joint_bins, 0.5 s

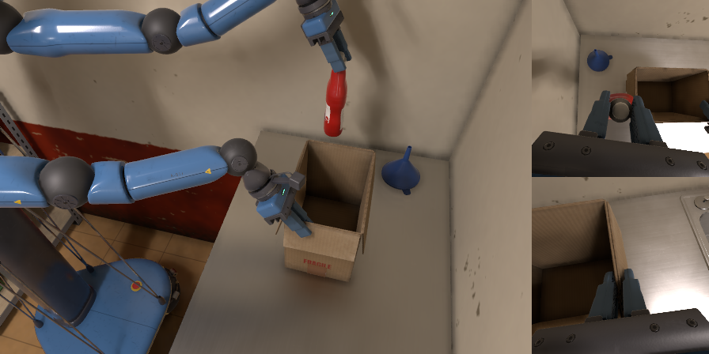R joints -27 64 30 -25 -62 -148, 811 71 1124, 64 -9 -76, -2 -99 10, 14. L joints 17 80 41 13 -93 158, 819 389 1338, 50 -8 -87, -16 -99 0, 30. Torso joints 770. Camera 888 -403 1865, -21 61 -76, 96 27 -4

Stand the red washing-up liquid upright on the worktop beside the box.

128 128 128 128 128 128 26 140 92 138 127 154 125 55 128
